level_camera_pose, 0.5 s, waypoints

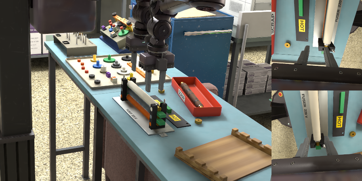R 99 565 1437, 0 100 0, 91 0 42, 39. L 49 564 1634, -1 100 0, -91 -1 -41, 37. Base. Camera 706, 2 37 93, 100 -6 0
R525641609500600500591500542039 L512641658499600500409499459037 B500500500

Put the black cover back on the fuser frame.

R533642591500600500591500541039 L536647642500600500409500459034
